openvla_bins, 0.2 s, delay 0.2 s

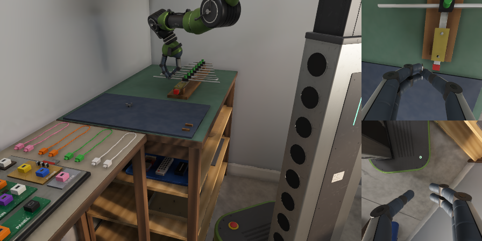R 599 86 1205, -5 85 52, -37 -50 78, 30, tips 0 -24 146, 12 23 147, -12 23 147. L -51 -213 1257, -13 83 54, 94 27 -20, 0, tips 0 8 145, 12 -8 147, -12 -6 147. Base. Camera 1260, 0 -91 -42

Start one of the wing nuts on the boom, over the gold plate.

128 128 128 128 128 128 61 128 128 128 128 128 128 128 128 128 136 135 136 119 112 109 0 128 128 128 128 128 128 128 128 128 128 128 128
